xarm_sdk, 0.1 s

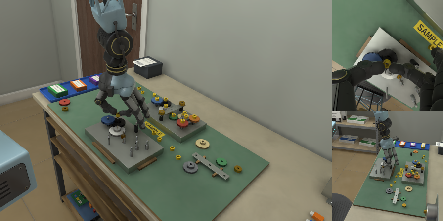R 586 100 93, 10 5 -99, 42 -91 -1, 7, tips 0 -17 159, 30 96 176, 0 13 160, -30 96 176. Camera 47 -420 596, 72 44 -54, 57 -82 10
arm.set_servo_cartesian([585.6, 99.8, 93.2, -179.6, -6.6, 24.6])
arm.set_gripper_position(40)
arm.move_thumb(0.0, -17.5, 158.5)
arm.move_index(30.3, 96.4, 175.7)
arm.move_middle(0.0, 12.9, 159.8)
arm.move_ring(-30.3, 95.6, 175.6)

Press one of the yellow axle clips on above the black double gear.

arm.set_servo_cartesian([585.5, 99.6, 91.0, -179.7, -6.6, 24.7])
arm.set_gripper_position(0)
arm.move_thumb(0.0, -11.8, 155.1)
arm.move_index(30.3, 94.1, 176.3)
arm.move_middle(0.0, 3.4, 154.9)
arm.move_ring(-30.3, 95.3, 176.0)
